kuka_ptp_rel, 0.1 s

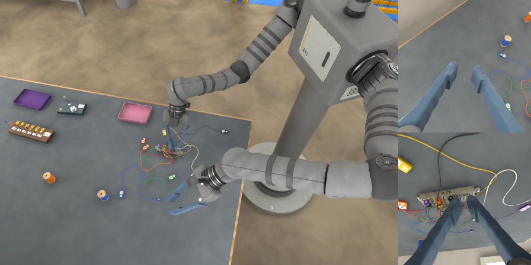R joints 42 -9 -16 72 58 -111 1, 664 33 37, 25 40 -88, -85 52 -1, 11. L joints 110 49 -126 97 -144 46 63, 732 319 186, 77 0 -64, 0 -100 0, 26. Camera 730 610 1016, -16 -52 -84, -95 31 -2

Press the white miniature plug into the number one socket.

R: PTP_REL {A1 -0.08, A2 0.06, A3 -0.10, A4 -0.30, A5 -0.20, A6 0.51, A7 -0.33}
R: GRIP(6.5)
L: PTP_REL {A1 -0.02, A2 -0.03, A3 0.00, A4 -0.06, A5 0.04, A6 -0.03, A7 -0.02}
